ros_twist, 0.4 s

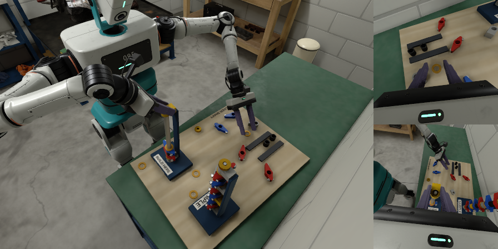R 419 -32 333, 2 67 -75, 100 -3 0, 29. L 538 332 40, 65 -18 -74, -26 -97 0, 51. Base. Camera 832 -311 835, -49 43 -76, 66 76 1

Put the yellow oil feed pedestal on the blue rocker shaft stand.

right_twist: {linear: {x: 0.003, y: -0.001, z: -0.102}, angular: {x: 0.00, y: 0.00, z: 0.00}}
right_gripper: {position: 0.000}
left_twist: {linear: {x: 0.000, y: 0.000, z: 0.000}, angular: {x: 0.00, y: 0.00, z: 0.00}}
left_gripper: {position: 0.051}
cmd_vel: {linear: {x: 0.000, y: 0.000}, angular: {z: 0.000}}
